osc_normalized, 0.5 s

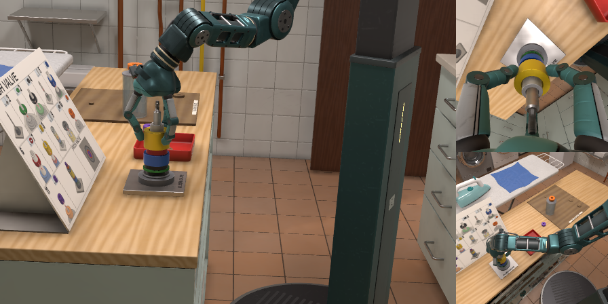R 235 470 118, 0 0 -100, -80 -60 0, 50, tips 0 -33 152, 29 17 152, -29 17 152. Base. Camera -610 1795 618, 43 -84 -32, -88 -46 4

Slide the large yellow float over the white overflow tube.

[0.000, 0.000, 0.000, 0.000, 0.000, 0.000, 0.15, 0.000, -0.075, 0.008, 0.070, 0.047, 0.011, -0.070, 0.047, 0.011, 0.000, 0.000, 0.000]
